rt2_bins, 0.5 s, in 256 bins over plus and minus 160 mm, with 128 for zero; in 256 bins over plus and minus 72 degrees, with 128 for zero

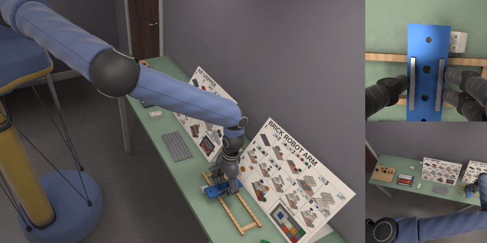R 432 -984 56, 0 0 -100, 32 95 0, 45, tips 0 -35 176, 15 33 178, -15 33 178. Base. Camera -206 -1364 1004, 54 54 -65, 73 -69 4

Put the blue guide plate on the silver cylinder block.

0 122 222 147 128 128 128 204 128 128 128 128 128 128 128 128 128 128 128 128
